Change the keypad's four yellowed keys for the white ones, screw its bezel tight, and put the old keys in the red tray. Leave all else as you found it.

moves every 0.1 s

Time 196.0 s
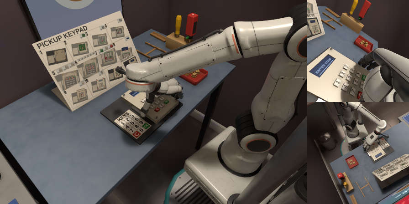C546 R507661403496600509565495576136t521468665i529650676m506650677r482649672l461642649e584555355

Ri500515491m500513492r500511494l500513492
R501499501t501502500i500505496r500508495
R501495501l500506496
R501489500t500504502l499507495
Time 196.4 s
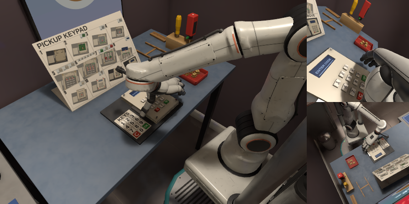C546 R507660403496600509565495576136t522465664i530663668m506663669r482663664l461655641e584555355

R501478500t500504502
R501472500t501504502
R500480500
Rt500501501
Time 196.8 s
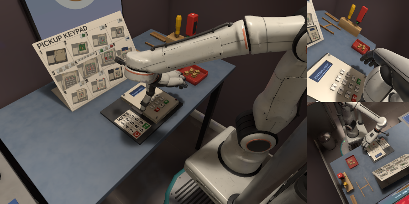C546 R507651403496600509565496576136t522470666i529663668m506663669r482664664l460659637e588555354

R501500501
hold
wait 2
Ri501499501
Rt500503503i502496504m500498502r500488504l500499501
